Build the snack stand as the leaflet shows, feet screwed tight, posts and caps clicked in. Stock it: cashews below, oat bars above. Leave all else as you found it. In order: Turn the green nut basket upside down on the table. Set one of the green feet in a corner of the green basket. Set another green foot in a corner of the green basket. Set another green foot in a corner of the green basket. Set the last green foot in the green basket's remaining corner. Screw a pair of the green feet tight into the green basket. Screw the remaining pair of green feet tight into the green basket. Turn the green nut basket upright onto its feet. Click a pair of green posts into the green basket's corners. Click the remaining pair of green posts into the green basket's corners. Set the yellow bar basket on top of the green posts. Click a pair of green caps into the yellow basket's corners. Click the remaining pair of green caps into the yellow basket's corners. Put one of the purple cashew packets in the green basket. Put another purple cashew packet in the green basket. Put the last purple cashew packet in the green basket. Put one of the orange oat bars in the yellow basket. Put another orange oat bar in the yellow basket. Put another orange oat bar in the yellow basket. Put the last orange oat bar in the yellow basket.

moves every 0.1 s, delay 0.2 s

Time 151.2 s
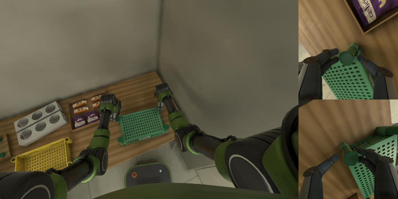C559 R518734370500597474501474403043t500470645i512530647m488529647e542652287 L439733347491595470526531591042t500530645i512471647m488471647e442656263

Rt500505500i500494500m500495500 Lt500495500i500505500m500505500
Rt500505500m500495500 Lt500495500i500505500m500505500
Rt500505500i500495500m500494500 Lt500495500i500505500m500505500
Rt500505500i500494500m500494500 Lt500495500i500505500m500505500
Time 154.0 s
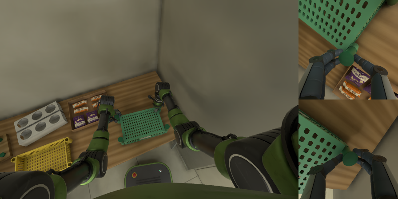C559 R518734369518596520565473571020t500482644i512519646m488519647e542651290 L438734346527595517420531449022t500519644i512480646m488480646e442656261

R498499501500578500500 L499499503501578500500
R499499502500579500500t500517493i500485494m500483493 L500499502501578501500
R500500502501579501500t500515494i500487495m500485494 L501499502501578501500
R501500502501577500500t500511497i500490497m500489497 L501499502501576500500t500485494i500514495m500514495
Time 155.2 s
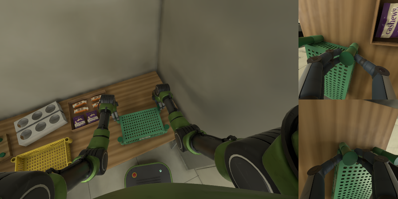C559 R518734370514597478552474419033t500475645i512525647m488525647e542652287 L438734347510595471469531590035t500525645i512474647m488474647e442656263

R501500499t500497501m500502500
R501500498501493501500 L500500499501493501500
R500500498502479502500 L500500498502481501500
R500500497503462503500 L499500497504465503500
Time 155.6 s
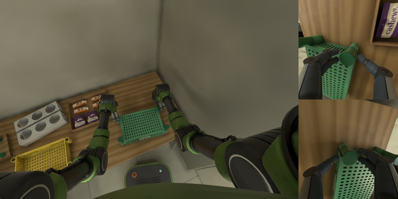C559 R518734370514597479553474419046t500468646i512531647m488531647e542652287 L438734347511595471468531590045t500532646i512469647m488469647e442656263

R500500496504445505500 L499500496506449505500
R500500496504434507500 L499500496507439507500
R500501497503428509500 L500501497507433509500
R500501498502426510500 L500501497506431510500
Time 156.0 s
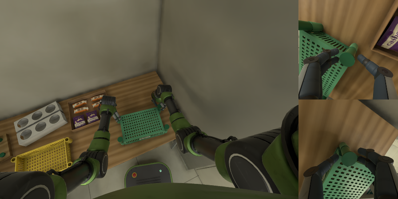C559 R518735369519598490587479456046t500468646i512531647m488531647e544653285 L438734346518597483429525566046t500532646i512469647m488469647e443656259

R499501499500425511500 L500502498504430512500
R500500499498425511500 L500501499501430512500
R500500499496425510500 L501501499499430512500
R501500499495430508500 L501500499497435511500
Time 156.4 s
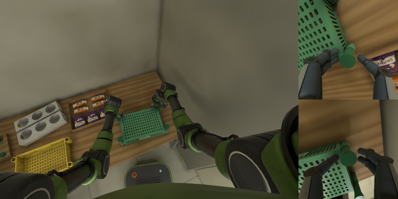C559 R518735369511599503593489534046t500468646i512531647m488531647e544650292 L438735346513599500401513498046t500532646i512469647m488469647e445656263

R500499498494439506500 L500500499496443509500
R500498498494455504500 L500500499496458507500
R500498497496473502500 L499499498497475504500
L500499498499488502500
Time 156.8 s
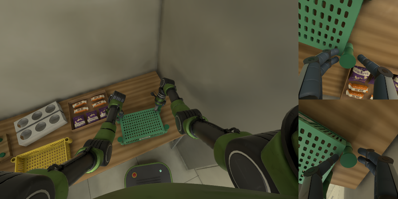C559 R518736368501600502549498587046t500468646i512531647m488531647e542642306 L438736345502600501422502438046t500532646i512469647m488469647e446651274

hold
R500498498
hold
hold
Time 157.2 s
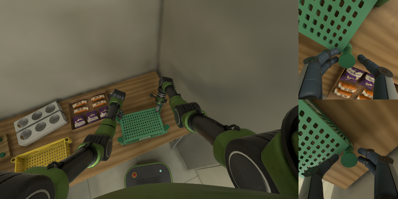C559 R518736368500600500540500592046t500468646i512531647m488531647e541639309 L438736345500600500429500430046t500532646i512469647m488469647e446650276

hold
hold
Rt500506500i500495500m500495500 Lt500495500i500505500m500505500
L500499499
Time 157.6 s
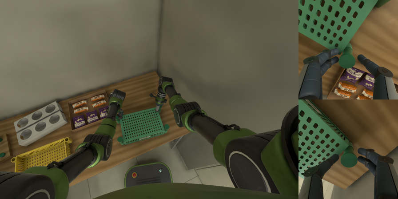C559 R518736368500600500540500592046t500468646i512531647m488531647e541639309 L438736345500600500429500430046t500532646i512469647m488469647e446650276

Rt500506500i500495500m500495500 L500499499500500499500t500495500i500505500m500505500
R500499499t500506500i500495500m500495500 Lt500495500i500505500m500505500
Rt500506500i500495500m500495500 Lt500495500i500505500m500505500
Rt500506500i500495500m500495500 Lt500495500i500505500m500505500
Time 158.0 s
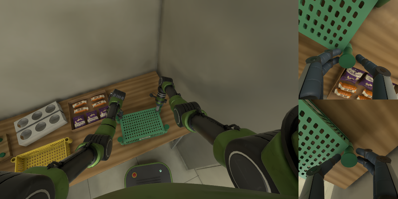C559 R518736368500600500540500592033t500475646i512526647m488525647e541639309 L438736346500600500429500430034t500526646i512475647m488475647e446650276

Rt500506500i500495500m500495500 Lt500495500i500505500m500505500
Rt500506500i500495500m500495500 Lt500495500i500505500m500505500
Rt500500499i500495500m500495500 Lt500495500i500505500m500505500
Rt500502499i500499500m500499500 Lt500499500i500502500m500501500
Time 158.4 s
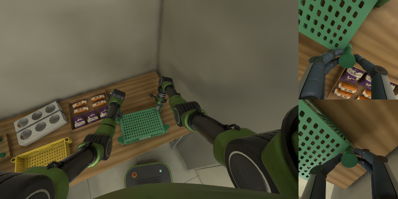C559 R518736368500600500540500592022t500481646i512520647m488520647e540639309 L438736346501600500429501430023t500520646i512481647m488480647e446650276

Rt500519492i500488495m500487495 Lt500484493i500512495m500513495
R500499498500502501500t500534481i500476489m500475488 L499500499500502500500t500469482i500524488m500525488
R500499498500508501500t500542471i500467483m500466482 L499499499500508500500t500460472i500533482m500534482
R500499498500517500500t500540472i500467483 L499499499500516500500
R501499499500527500500t500539473 L500499499500526501500t500463475
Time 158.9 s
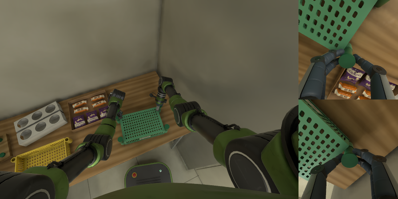C559 R518736368500600500541500591017t500484645i512518646m488518646e541639309 L438736346501600500428501430017t500516644i512483646m488482646e446650276

R500498499500536500500 L500499498500533501500
R500498499500541501500 L500499499500538501500
R500498498500542501500 L499499498500540501500
R500498498500538501500 L499499499500536501500
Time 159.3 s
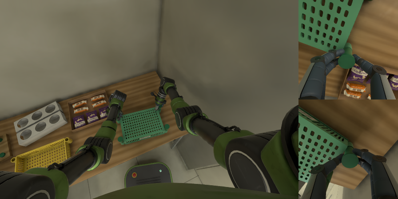C559 R518736368500600500566499575017t500485644i512518646m488518646e544644303 L438736346501600500412501453016t500516644i512483646m488482646e447652271

R500499499500532501500 L500499499500530501500
R500499499500521501500 L499499499500520501500
hold
hold
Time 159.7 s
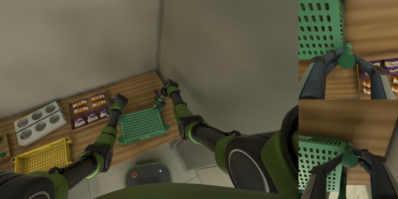C559 R518736369500600500590500543017t500485644i512518646m488518646e546649296 L438736346501600500401501490016t500516644i512483646m488482646e447655265

R500499499500501500500 L500500499
hold
hold
R500500499500504500500 L500500499500504501500
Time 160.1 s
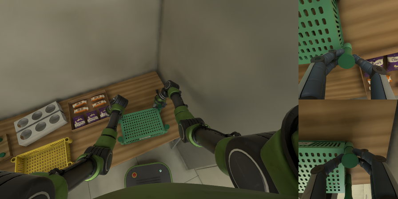C559 R518736369500600500593500538017t500485644i512518646m488518646e546649295 L438736346501600500400501495016t500516644i512483646m488482646e447655264

R500502499500511500500 L500502499500511501500
R500504499500517500500 L500504499500517501500
R500505499500521501500t500538475i500467483m500466482 L500506499500521500500
R501506499500522501500 L500507499500523500500
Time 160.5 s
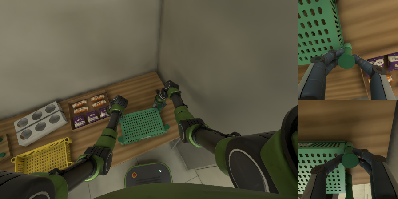C559 R518736369501600500595499532017t500485644i512518646m488518646e546650293 L438736346500600500400500501016t500516644i512483646m488482646e447655263

R501506499500523501500 L500507499500524500500
R501505499500523500500 L501506498500520501500
R500505499499523500500 L501505498500513501500
R500505499499519501500
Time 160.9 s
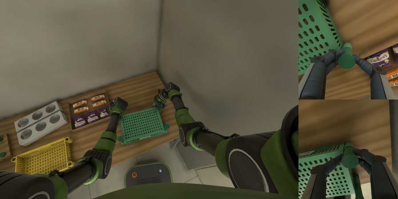C559 R518737370500600501600500509016t500485644i512518646m488518646e547652291 L438737348501600500403501525016t500516644i512483645m488482646e446657261

R501505499500513501500
hold
hold
hold
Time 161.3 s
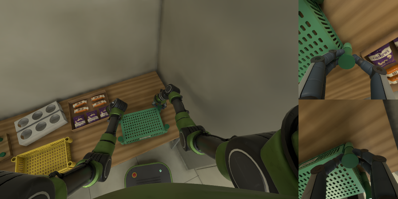C559 R518736370500600500600500490016t500485644i512518646m488518646e547653288 L438737348500600500405500532016t500516644i512483645m488482646e446657260

hold
R501505499499506500500 L501505498499506501500
R501505499499513500500 L501504498499514501500
R501505499499516500500 L501504498499516500500
L501504498500513500500
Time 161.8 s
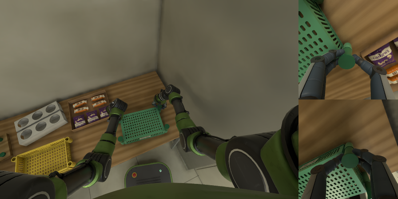C559 R518736370500600501599500487016t500485644i512518646m488518646e547653287 L438737348500600500406500534016t500516644i512483645m488482646e446657259

hold
hold
hold
R501504497500503501500
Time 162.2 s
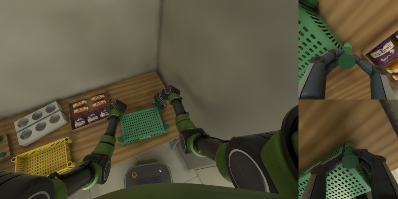C559 R518737370501600500597499477016t500485644i512517645m488519646e547654285 L438737347501600500410500544016t500516644i512483645m488483645e445657257

Ri500469484m500465481
hold
Lt500463476i500534482
Rt500530483i500476489m500472487 Lt500471484i500526488m500525489
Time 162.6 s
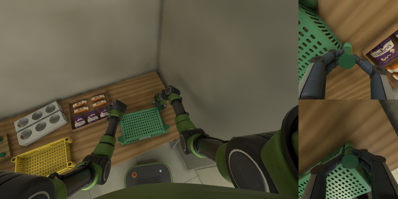C559 R518736370500600500597500476016t500485644i512516645m488519646e547654284 L438737347501600500410500544016t500516644i512483645m488484645e445657257

R500503497t500511496i500491497m500490497 L500503497t500489496i500510497m500509497
R500502497t500499500i500501500m500501500 L500501497t500501500i500499500m500499500
Rt500498500i500502500m500502500 Lt500502500i500498500m500498500
R500502497t500497500i500503500m500502500 Lt500502500i500497500m500497500
Rt500497500i500504500m500503500 Lt500503500i500496500m500497500
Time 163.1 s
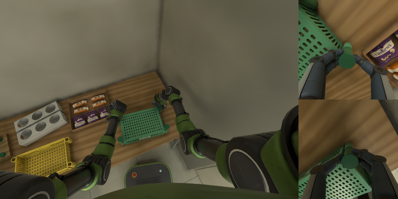C559 R518737370500600500597500475021t500482645i512518645m488521646e547654284 L438737347500600500411500545021t500519644i512481646m488481646e445657256

Rt500486500i500514500m500512500 Lt500513501i500488501m500487501
Rt500487501i500514501m500510500 Lt500513501m500486501
R500497499i500509501 L500498499m500491501
R500489499m500502500 L500490499
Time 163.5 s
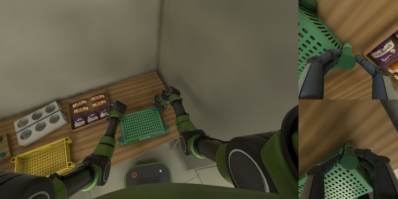C559 R518737369500600500597500475042t500471645i512529646m488530646e548654283 L438737346500600500411500546041t500529645i512471647m488471647e445658255

R501479499501499499500t500504500i500496500m500496500 L502479499500501500500t500503500i500497500m500498500
R502469497505494497500i500495500 L511468498499505502500
R505463493510487494500t500505500i500495500m500495500 L524460495497511504500i500498500
R510463484518477489500t500505500i500495500m500495500 L543458492495520506500m500499500
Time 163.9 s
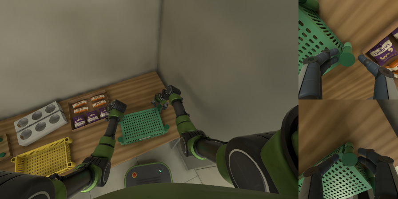C559 R518732369501600502597500476042t500471645i512529646m488529646e548655281 L439732346500600500412500547050t500534645i512467647m488467647e445658253

R515464476525469485500i500495500m500495500 L559458489493528508500
R518467467529464481500t500505499 L570460487492534509500
R519469461531462480500t500515495i500488497m500489497 L575461486491536510500
R518471455532461478500t500504499i500497499m500497499 L577461486491536510500
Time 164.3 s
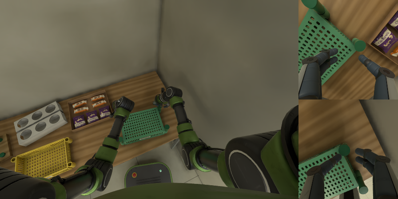C559 R522720364511596527599488504031t500476645i512524646m488524646e550659264 L455719344491599495427497569051t500534645i512467647m488466647e448658252

R517474451532461477500t500496502i500502501m500502501 L575462486492536510500
R514479448532461476500t500492503 L567466487493532509500
R512483446532462475500i500503501m500503501 L555472489494526507500
R508488445532462474500 L535482492495517505500
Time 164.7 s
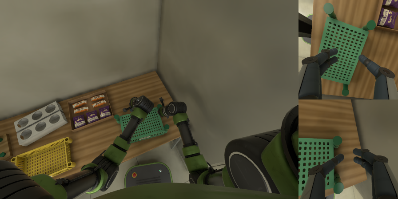C559 R528712350512576563584458535027t500478645i512522646m488522646e556658237 L478706340476597492460498592051t500534645i512466647m488466647e454657254

R504492444531462473500 L518490496
R500494444530462472500
R498494445530462471500 L501499499
R496489444529462471500
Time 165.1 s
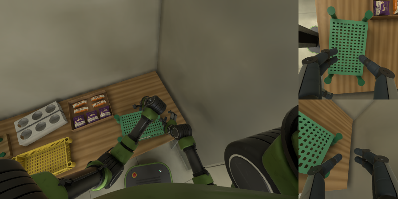C559 R530708334497548588550424543030t500476646i512523647m488523647e565650212 L487702339471595492474500597051t500534645i512466647m488466647e458656257

R496484444527463471500
R496479448524466474500
R498478456519472478500
R499483470513482485500
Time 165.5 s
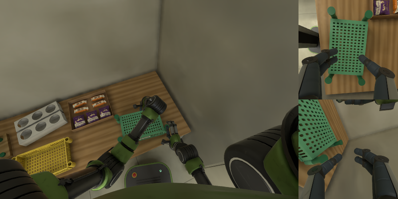C559 R528703317471525592507404528030t500476646i512523647m488523647e573638196 L487702339471595492474501597051t500534645i512466647m488466647e458656257

hold
R498496494503496497500
hold
hold
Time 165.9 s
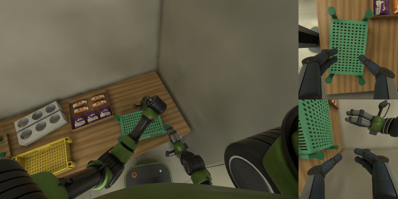C559 R528699310459519589491402517030t500476646i512523647m488523647e573632190 L487702339471595492474501597051t500534645i512466647m488466647e458656257

hold
hold
R499502499 L499501499
R499507499e502507500 L499507499e499508499
R499515499e502516500 L499516499e499517499
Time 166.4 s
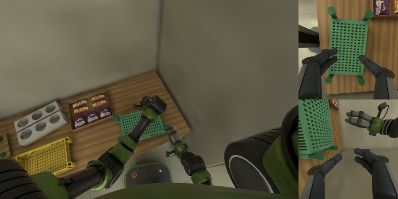C559 R528699309459519589491402517030t500476646i512523647m488523647e572632189 L487702339471595492474501597051t500534645i512466647m488466647e458656257

R500525499e501524500 L499525499e499525499
R500532499e500529501 L500532500e499528499
R500533500e500530502 L500533500e499529499
R499532500e500530501 L500532500e499529499
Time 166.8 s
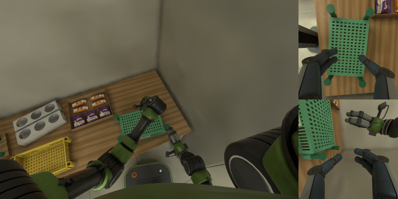C559 R528699309459519589491402517030t500476646i512523647m488523647e572633189 L487702339471595492474501597051t500534645i512466647m488466647e458657257

R499529500e500529501 L499529499e499529499
R499528499e500528500 L499527499e499529499
R500528499e500528500 L499527499e499529499
R500526499e500528499 L500526500e500529500
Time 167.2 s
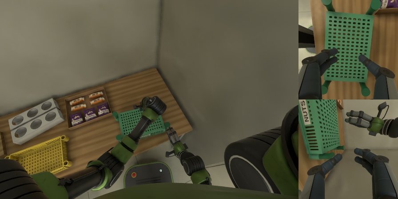C559 R528701310459519589491402517030t500476646i512523647m488523647e572634190 L487704339471595492474501597051t500534645i512466647m488466647e458657256

R500522499e501527498 L500522500e500529500
L500514500
hold
R499502499 L499502499
